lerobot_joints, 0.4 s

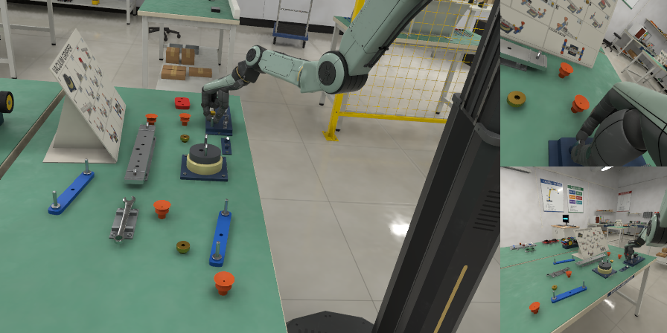R joints 49 21 63 24 -51 -39, 556 -421 850, 6 -2 -100, 94 -34 6, 0, tips 19 43 149, 22 69 151, 8 52 84, -13 49 75. Torso joints 790. Base. Camera 316 927 1432, 6 -87 -48, -98 -13 11
{"j1.pos": 49.0, "j2.pos": 21.4, "j3.pos": 63.5, "j4.pos": 24.0, "j5.pos": -50.8, "j6.pos": -38.8, "grip.pos": 0, "thumb_x.pos": 19.2, "thumb_y.pos": 43.0, "thumb_z.pos": 148.7, "index_x.pos": 21.9, "index_y.pos": 69.1, "index_z.pos": 150.5, "middle_x.pos": 8.0, "middle_y.pos": 52.1, "middle_z.pos": 84.4, "ring_x.pos": -13.2, "ring_y.pos": 48.6, "ring_z.pos": 74.9, "t1.pos": 790.2, "forward.pos": 0.0, "left.pos": 0.0, "turn_left.pos": 0.0}

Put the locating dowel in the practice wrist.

{"j1.pos": 49.0, "j2.pos": 21.1, "j3.pos": 65.9, "j4.pos": 23.3, "j5.pos": -52.7, "j6.pos": -37.7, "grip.pos": 0, "thumb_x.pos": 20.2, "thumb_y.pos": 51.6, "thumb_z.pos": 146.8, "index_x.pos": 23.3, "index_y.pos": 61.7, "index_z.pos": 148.0, "middle_x.pos": 8.0, "middle_y.pos": 52.1, "middle_z.pos": 78.5, "ring_x.pos": -13.2, "ring_y.pos": 49.1, "ring_z.pos": 70.5, "t1.pos": 790.2, "forward.pos": 0.0, "left.pos": 0.0, "turn_left.pos": 0.0}
